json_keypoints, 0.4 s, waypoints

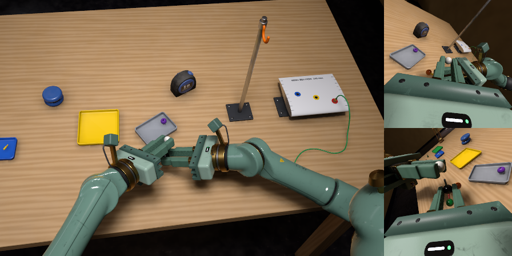R 516 277 71, 23 92 -33, 91 -33 -27, 21. L 524 283 126, 70 -69 -22, -58 -71 39, 16. Camera 18 312 962, 54 -9 -83, -8 -99 6
{"right": {"points": [487.7, 167.6, 110.3, 497.2, 284.1, 76.3, 534.2, 270.8, 65.4]}, "left": {"points": [441.1, 365.7, 151.9, 514.1, 270.8, 132.8, 534.8, 296.2, 118.8]}}

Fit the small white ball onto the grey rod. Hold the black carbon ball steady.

{"right": {"points": [487.4, 167.6, 110.2, 506.3, 280.7, 73.5, 524.4, 274.2, 68.2]}, "left": {"points": [440.6, 366.1, 148.3, 518.2, 276.6, 126.2, 529.9, 291.1, 118.2]}}
